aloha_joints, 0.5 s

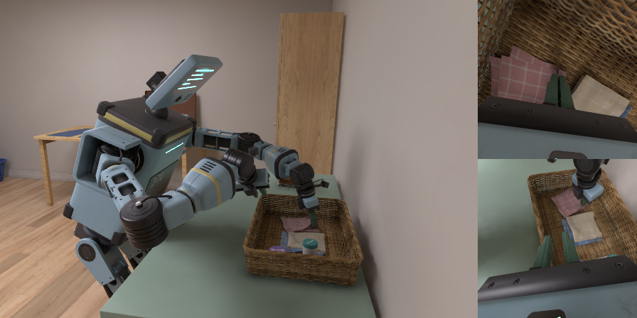R joints 95 50 -60 115 -86 62 -31, 498 -105 225, 22 70 -68, 97 -9 23, 20. L joints 109 8 -99 52 76 -71 -114, 687 99 46, 28 8 -96, 31 -95 1, 2. Torso joints 425. Base. Camera 642 -1174 622, -19 95 -25, 98 20 1
[1.910, 0.143, -1.729, 0.908, 1.329, -1.240, -1.983, 0.02, 1.660, 0.880, -1.054, 2.010, -1.494, 1.076, -0.536, 0.18, 0.425, 0.000, 0.000, 0.000]

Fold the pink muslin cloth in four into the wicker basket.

[2.009, 0.264, -1.729, 1.128, 1.359, -1.298, -1.885, 0.01, 1.656, 0.876, -1.042, 2.004, -1.477, 1.063, -0.548, 0.18, 0.423, 0.000, 0.000, 0.000]
